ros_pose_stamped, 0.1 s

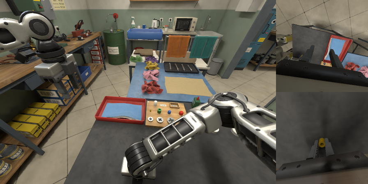R 244 -3 21, 5 -1 -100, -11 -99 0, 19. L 437 253 298, 0 -1 -100, 99 -10 0, 50. Base. Head 0 39. Camera 126 0 543, 78 0 -63, 0 -100 0
right_pose: {position: {x: 0.2443, y: -0.0031, z: 0.0212}, orientation: {x: 0.998, y: -0.053, z: 0.027, w: 0.003}}
right_gripper: {position: 0.0191}
left_pose: {position: {x: 0.4371, y: 0.2529, z: 0.2976}, orientation: {x: 0.742, y: 0.670, z: -0.003, w: 0.002}}
left_gripper: {position: 0.0504}
base: {forward: 0.0000, left: 0.0000, turn_left: 0.000}
head: {pan: 0.000, tilt: 0.681}

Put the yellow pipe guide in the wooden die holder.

right_pose: {position: {x: 0.2443, y: -0.0031, z: 0.0277}, orientation: {x: 0.998, y: -0.053, z: 0.028, w: 0.002}}
right_gripper: {position: 0.0000}
head: {pan: 0.002, tilt: 0.681}
